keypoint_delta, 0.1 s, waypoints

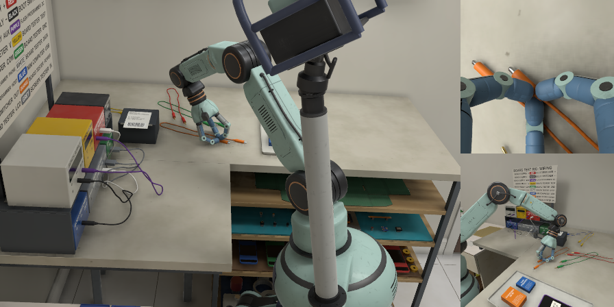R 16 829 1490, 50 85 -19, -79 53 31, 6, tips 0 -13 130, 8 2 132, -11 3 132. Base. Camera 1683, 3 51 86, 100 -6 0

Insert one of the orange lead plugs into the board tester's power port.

R502500501495503500505497496t500503499i491497494m509498495 B500500500
